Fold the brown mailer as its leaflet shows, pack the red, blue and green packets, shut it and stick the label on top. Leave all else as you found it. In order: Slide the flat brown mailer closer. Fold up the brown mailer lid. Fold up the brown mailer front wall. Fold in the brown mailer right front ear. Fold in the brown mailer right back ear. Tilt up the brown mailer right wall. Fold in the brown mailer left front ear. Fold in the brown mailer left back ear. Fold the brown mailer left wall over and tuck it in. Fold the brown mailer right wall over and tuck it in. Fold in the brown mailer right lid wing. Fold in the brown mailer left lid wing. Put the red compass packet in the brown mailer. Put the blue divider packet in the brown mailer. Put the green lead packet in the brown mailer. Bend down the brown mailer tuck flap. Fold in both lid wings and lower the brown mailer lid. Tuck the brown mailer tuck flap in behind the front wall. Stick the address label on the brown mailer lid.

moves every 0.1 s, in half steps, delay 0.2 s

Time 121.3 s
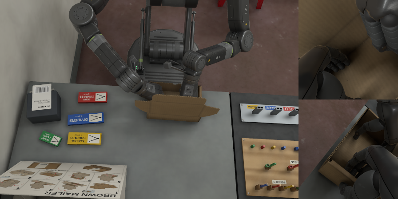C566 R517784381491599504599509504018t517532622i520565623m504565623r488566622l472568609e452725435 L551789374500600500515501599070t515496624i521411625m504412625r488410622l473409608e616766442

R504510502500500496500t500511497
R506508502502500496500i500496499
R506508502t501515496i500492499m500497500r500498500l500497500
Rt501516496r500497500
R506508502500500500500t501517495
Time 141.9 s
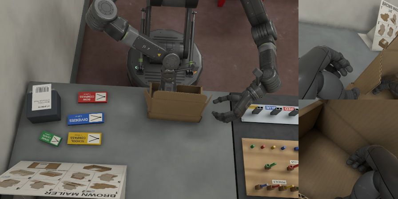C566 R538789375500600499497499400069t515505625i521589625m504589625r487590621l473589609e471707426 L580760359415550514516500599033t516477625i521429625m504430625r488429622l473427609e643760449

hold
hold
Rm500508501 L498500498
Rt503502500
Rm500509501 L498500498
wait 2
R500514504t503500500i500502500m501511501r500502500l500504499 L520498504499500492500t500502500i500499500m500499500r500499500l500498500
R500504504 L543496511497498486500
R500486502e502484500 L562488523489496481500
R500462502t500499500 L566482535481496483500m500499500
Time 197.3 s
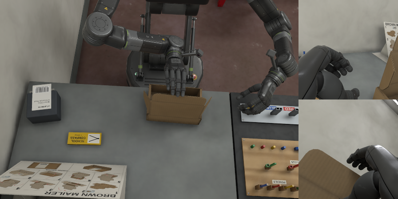C566 R541732360498534406499406466079t515500625i521594626m504594626r487595621l472595607e467713415 L602751361422560484508536593035t515478625i521428625m504428625r488428622l473425609e661761461

R502524530
R501522540
R503526544i500497500
R503534544i500494501e502544504
R501542540i500492501r500497501e497560510
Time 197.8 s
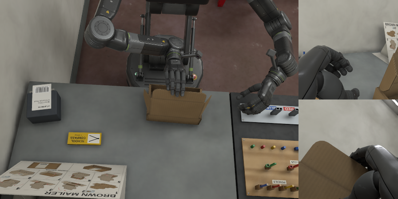C566 R542738364498533406499406467081t515500625i521599625m504594626r487596621l472597606e469718415 L602751361422560484508536593035t515478625i521428625m504428625r488428622l473425609e661761462

R500552532i500489502r501496501l500496502e497568514
R500562522i500486502r501494501l500494503e497570518
R499568510i500484502m501498500r501493501l500493503e496570522 L494500496
R498558506i500488501m501497499r500495500l500495502e494564524 L488498495
R496556502l500498501e492560523 L469496490
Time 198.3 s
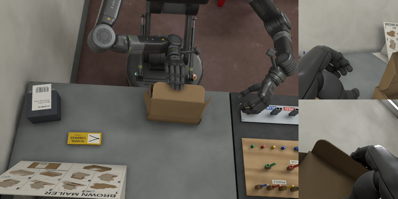C566 R543748373498533406499406467080t515500625i521595625m504596626r488595622l473596606e469731417 L602751362422560484508536593035t515478625i521428625m504428625r488428622l473425609e660761461

R496552496i500492501m500497500r500498500l500502499e494554524 L451496484
R496534496e494540520 L437494479
R496512502r500502500e493526517 L436496477
R497480516i500496501e485522517 L445498482
R492456531m500497500e478524522 L461496489
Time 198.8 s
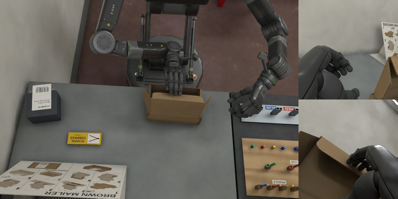C566 R543759373498533406499406467077t515500625i521590625m504595625r488591622l473592608e468745423 L591751357422560484508536593035t515478625i521428625m504428625r488428622l473425609e657762456

R476454550i500498501m500499500r500501500e463532533 L478496496
R462462557i500499500m500501500r500501500e455536543
R466478546i500501500m500502500e463530535 L498498502
R480488527i500504499e480520523
R491494509i500505499e491510511
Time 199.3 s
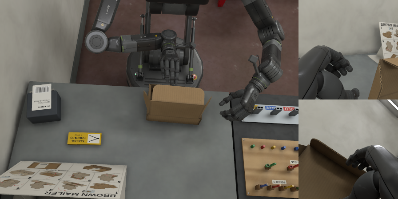C566 R538751383498535406499406465075t515500625i521588626m504593625r488594622l473592608e461752430 L584751355422560484508536593035t515478625i521428625m504428625r488428622l473425609e652763451

L500498502500502500500
R498498502
Ri500501500
hold
hold
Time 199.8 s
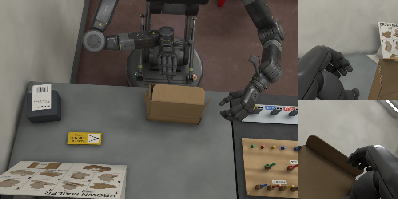C566 R536750385498534406499406466078t515500625i521593625m504594625r488594622l473592608e458755433 L585751355421560484509536593035t515478625i521428625m504428625r488428622l473425609e652763451

hold
L496496502
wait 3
R492496503504496496500t500505500i500494500m500494500r500494500l499493501
R484494503511490491500t500510500i500488500m500489500r500489500l499488501
R474492504517486483500t500511500i500488500m500488500r500488500l499489500 L498498502
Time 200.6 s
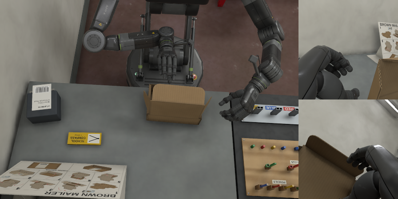C566 R536750385498534406499406466079t515500625i521594625m504594625r488594622l473592608e458755433 L584751355421560484509536593035t515478625i521428625m504428625r488428622l473425609e652763451

R466492503522482480500t500511500i500488500m500488500r500488500l499494499
R464492503526480478500t500510500i500488500m500488500r500488500
R464492503526480476500t500510500i500495500m500495500r500495500l500495500
R464492503526480476500t500504500i500495500m500495500r500495500e431456533
R464492503526482478500t500503500e431450537
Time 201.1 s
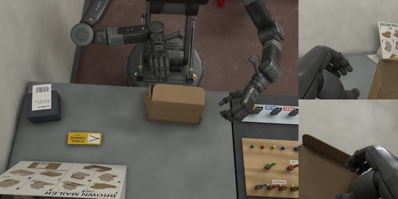C566 R531749386513546412493412453051t515513625i521579625m504579625r488580622l472579609e445750438 L584751355421560484509536593035t515478625i521428625m504428625r488428622l473425609e652763451

R464490503526482478500m500499500e432450545
R466492503524480476500t501512498i500494499m500497499e436448553
R466494501524480476500t500503500i500498500m500499500e440448556
R464494499526480478500i500501500
R464494501526480478500t500496501
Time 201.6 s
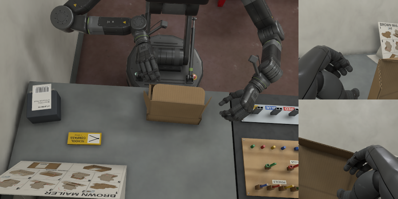C566 R522748387541561432486431429035t515522624i521571625m504573625r488573622l473574609e428738449 L584751355421560484509536593035t515478625i521428625m504428625r488428622l473425609e652763451

R464494501526480478500
R466494501526480478500
R466494499524480478500
R457500489522484480500
R448508476515488485500
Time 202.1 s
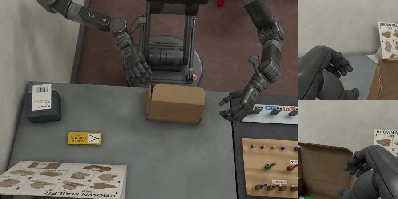C566 R515747387562564454488450414034t515522625i521572625m504572625r488573622l473574609e415725464 L584751355421560484509536593035t515478625i521428625m504428625r488428622l473425609e652763451

R435516457
R432518439502498498500
R454512424
R480504418
R499498428
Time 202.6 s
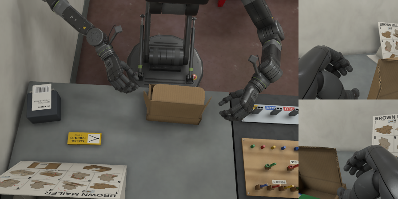C566 R500750379574560470492464407034t515522625i521572625m504572625r488573622l473574609e412720471 L584751355421560484509536593035t515478625i521428625m504428625r488428622l473425609e652763451

R504496446
R502496472
hold
R500498502500500500500
hold
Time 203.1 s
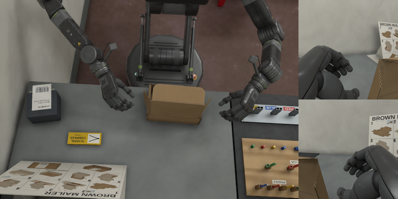C566 R498751362574560470492464407034t515522625i521572625m504572625r488573622l473574609e416718460 L584751355421560484509536593035t515478625i521428625m504428625r488428622l473425609e652763451

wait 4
R502498502
hold
hold
hold
R516498497 L484498501
R537496493e512504475 L464498499
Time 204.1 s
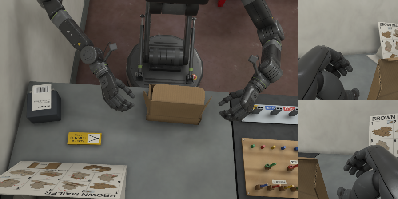C566 R498751362574560470492464407034t515522625i521572625m504572625r488573622l473574609e416718460 L584751355421560484509536593035t515478625i521428625m504428625r488428622l473425609e652763451

R555498488502500500500 L444498500502500500500
R565496487 L434496499
R563498495 L437496507
R552498506 L451498516498498500500
R541500519496500500500 L464500525496498500500
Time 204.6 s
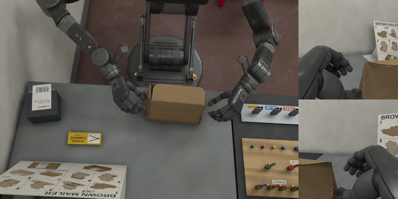C566 R508751360574560471492465407034t515522625i521572625m504572625r488573622l473574609e420720452 L574751354421560485509535593035t515478625i521428625m504428625r488428622l473425609e647765447

R534502529490500499500 L473502532492500501500
R521508536484500501500t502499500 L487508537486500501500t502500500
R513512539480500502500 L495512540480500502500
R507516539476500502500 L501518540476500502500t503500500
R507520537474500502500 L503522538474500504500
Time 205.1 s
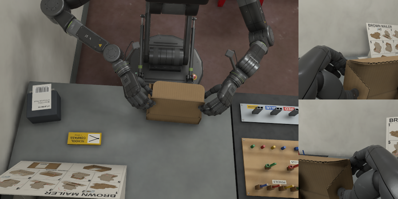C566 R518752365574558466492457410035t514522625i521573625m504572625r488573622l473574609e423729451 L565752361422559480508542590035t514478625i521428625m504428625r488428622l473425609e644769450

R505526535474500502500i500499500e507570543 L503526534474500504500
R506528533474500502500i500498500e512572547 L502528532474500502500
R506532531474500502500e520580554 L500532530474502502500t501501499
R506532529474500500500t501500499i499497500e530584558 L500532528474502502500i501503499
R504530522476500500500i499497500 L500530522478500502500
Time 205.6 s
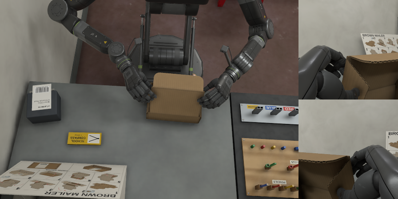C566 R519758374573550453493437422036t515522625i521574626m504572625r488573622l473574609e424746462 L565758370420550467507563578036t516478625i521426626m504428625r488428622l473425609e648774464

R503524514482500503500i499497500 L503524516484500503500r500502500l500501500
R499518508i500497499 L503516508492500501500t500494500i499504500m500502500r500505500l500505500
Ri500497499 Lt500488498i499507499m500504499
Rt501500501 Lt501481496i499510498m500506498
Rt500502501i500496500m500499500r500495500l500496500 Lt501487497i499508498m500504498
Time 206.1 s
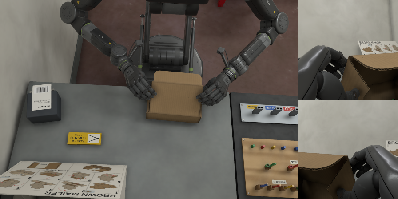C566 R519763378572544446494426433036t515521624i521572626m504572625r488573622l473574609e431763474 L566763374419543460506574567036t515478624i521427625m504428625r488431622l473428609e659764465

Rt500507499i500495499m500498499r500493500l500494500 L500502500t501494499i500506499m500503499r500502500l500503500
Rt501511498i500494499m500497499 Lt501502501i500504500m500502500
Rt501507498i500496499m500498499 Lt500505502i500502500m500501501r500502500
Rt501503500m500498500r500498500l500497500 Lt500506502
Rt501500501 Li499500500
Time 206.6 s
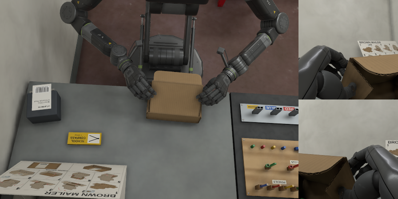C566 R519764378572544446494426433029t515526623i521569625m504570625r488566622l473569609e431763475 L566763374419543460506574567022t515467622i521431625m504431625r488434622l473433609e659764465

Rt500499501i500498500 Lt501504501
Rt500498500 Lm500500499
R502500500i500499500m499500500 Lt501503500
Rt501498500 Lt501503500
Li501500500
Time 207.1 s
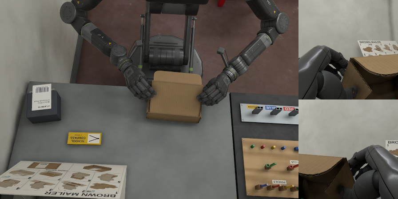C566 R519763378572544446494426433029t514525624i521569625m504569625r488565622l473566609e431763475 L566764374419544460506574567028t514473624i520430625m504430625r488435622l473433609e659764465

hold
Rt501498500m501500500 Lm500500501
R492494501i500500501m501501500l500501500
R478488502504502504500t501497500i500502500m500502500r500504500l500504500
R467476508511502509500t501497501i500504500m500504501r500508500l500508500
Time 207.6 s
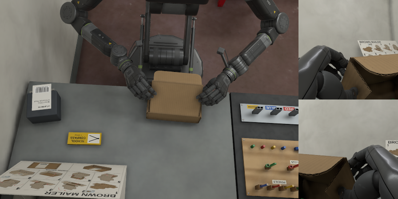C566 R519764378572544446494426433031t514523624i521569625m504569625r488565622l473566609e431763475 L566764374419544460506573568031t514475624i521430625m504430625r488435622l473433609e659764465

R463464513517504515500r500509500l500509500
R469460518523506520500i500503500m500503500
R486462521526508522500
R500460524528508522500
R506460525528508524500
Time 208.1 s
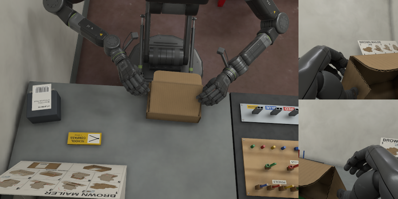C566 R511757380564559450500436423039t515520625i521573625m504574625r488574622l473576609e419742470 L566764374419544460506574567032t514476624i522429625m504429626r488435622l473433609e659764465

R508458525530508526500
R510458527530508526500
R514460525530508524500
R525466518530508524500
R544474507532506525500
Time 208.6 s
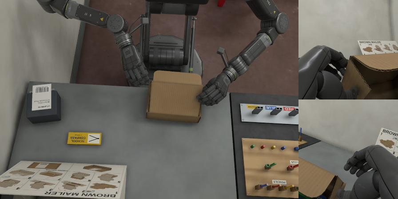C566 R512748387545582464505458409039t515520625i521574625m504574625r488574622l473576609e416722460 L566764373419544460506574567032t514476624i522428625m504429626r488435622l473433609e659764465

R564484497532508527500e581456380
R581492488530508526500e604454376
R587496485528508526500e617454387
R587496485528508524500
R587496487530508524500
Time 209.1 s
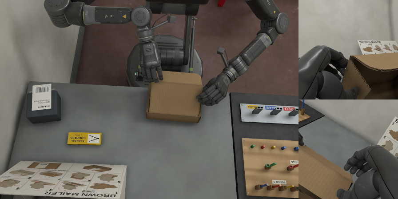C566 R526744388522597487505486401039t515520625i521574625m504574625r488574622l473576609e433711434 L566764373419544460506573568033t514476624i522428625m504429626r488435622l473433609e659764465

R581498486528508524500
R565508485521506520500
R541518485513504513500
R517526485
R503530490
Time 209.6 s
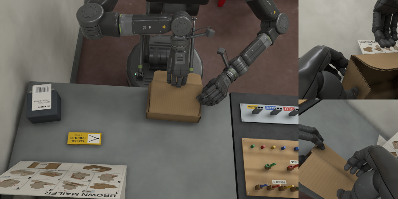C566 R546745385501600510499510400039t515520625i521574625m504574625r488574622l473576609e465703416 L566764373419544460506573568033t515476624i522428625m504429626r488435622l473433609e659764465

R498522498
R498512502
R498504504
hold
hold
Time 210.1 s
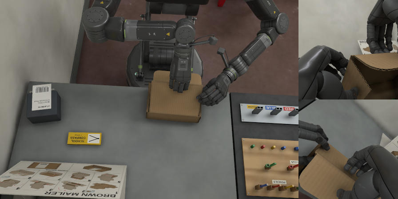C566 R547751383500599511498511401039t515520625i521574625m504574625r488574622l473576609e469706414 L566764373419544460506573568033t514476624i522428625m504429626r488435622l473433609e659764465

hold
hold
hold
R496498504
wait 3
R498498504502500500500 L510492501504498494500t501502501i499500500m500500499r500499500l500499500
Rm500499500 L526488498513496489500t500510501i499492501m500491500r499488501l500491501
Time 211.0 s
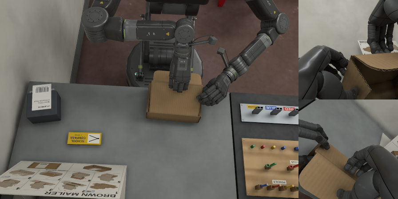C566 R547751383500599511498511401039t515520625i521574625m504574625r488574622l473576609e468706414 L566764373419544460506573568033t514476624i522428625m504429626r488435622l473433609e659764465

L544486495521496484500t500521501i500480501m500481501r499474501l498476499
R498498502 L551488490525498482500t501524500i500476500m500477500r500471500l498475497
R498498502 L542502481527506482500t501519499m500482499l501482496
L526518476529516484500t501509499r501490498
L514528471529522488500
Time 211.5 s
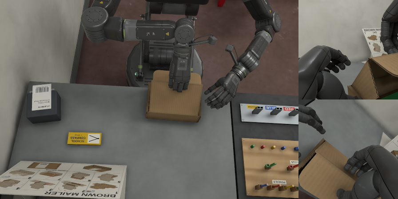C566 R547751383500599512498512401039t515520625i521574625m504574625r488574622l473576609e468706414 L575763372426559468513560579076t515498625i521407626m504409626r487408623l471409608e655770470

L510532471527524490500l500498499
Ri500499500 L506534470527524490500l500498499
L504532470527524490500
L502532470527524490500
L496534474525522492500
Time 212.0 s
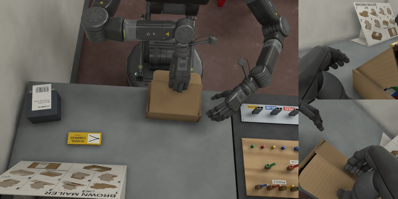C566 R547751383500599512498512401039t515520625i521574625m504574625r488574622l473576609e468706414 L579772365429571500536536586086t515504624i521403626m504403625r488402621l473403606e658761456

L477534480516514495500
Rm500499501 L459532489506506496500l500500501
L450524500
L449514508l500499500
L463506517500500500500
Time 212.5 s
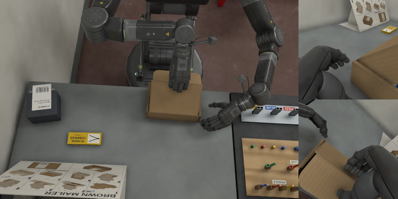C566 R547751383500599512498512401039t515520625i521574625m504574626r488574622l473576609e468706414 L574781360434572520549521585086t515504624i521403626m504403625r488402621l472402606e648760442

Ri500501500 L478502520
L493500515
Rm500500499 L497498508
L498496504
hold
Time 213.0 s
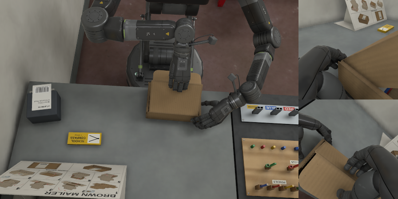C566 R547751383500599512498512401039t515520625i521574626m504574626r488574622l473576609e468706414 L568783364434572520549521585086t515504624i521403626m504403625r488402621l472402605e646763443

R498498502i500499500
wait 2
R498502502492498499500m500499500
R496506504482498499500e490496503
R496512506472500500500
R496518504466500501500
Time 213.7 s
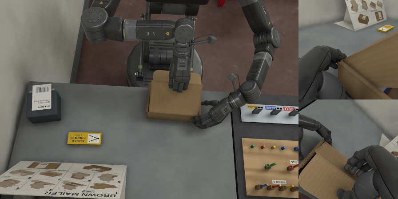C566 R547751383500600508499508400039t515520625i521574625m504574625r488574622l473576609e468706414 L568783364434572520549521585086t515504624i521403626m504403625r488402621l472402605e646763443

R498522504462500501500
R498526504460500501500m500501500
R498530504460500501500
R498532504460500501500t499501499
R498532506458500501500e518526495
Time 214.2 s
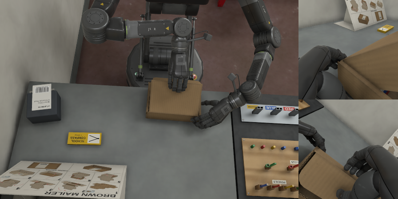C566 R546756383500597476499476403039t516519625i521573625m504574625r488574622l473576609e467708415 L568783364434572520549521585086t515504624i521403626m504403625r488402621l472402605e646763443

R500534506458500501500e525528494
R499534510460500501500e529534494
R499536514464500499500e530538496
R499530514472500500500t500501501
R499522512482500501500 Li501502500
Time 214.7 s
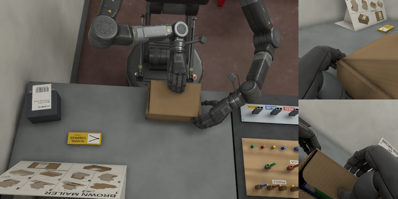C566 R546764384499583444500444417040t515519624i521574626m504574625r488574622l473576609e472716413 L568783364434572520549521585087t515504624i521402625m504403625r488402621l472402605e646763443

R499510508t500502501
R500504504496502500500
Rt501502500 Li501503500
hold
R498498500502500500500
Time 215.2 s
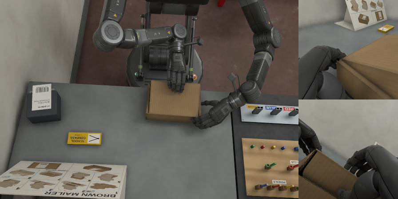C566 R547768386499576435499435424040t514519625i521575626m504575625r488574622l473576609e476721413 L568783364434572520549521585087t515504624i521402625m504403625r488402621l472402605e646763443

R498496500508498499500 Li501503501
R498494502516498499500
R496492504526500500500m500499500
R496492504534500499500i499498499e476480504
R498494504538498499500t501504499e474478504
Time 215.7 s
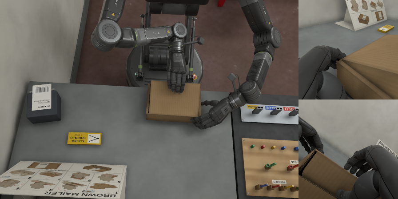C566 R547768386500580440499440420041t515519625i521575626m504575625r488574622l473576609e475720413 L568783364434572520549521585087t515504624i521402625m504403625r488402621l472402605e646763443

R498498506540498499500t501504499m500498500
R499502508540500499500t500501500i500497500
R499506508540500499500t500499500
R499514510538500499500t500498500m500497499e490496503 Li500499500
R499520512532500500500i501500500m500496499 Li499498500
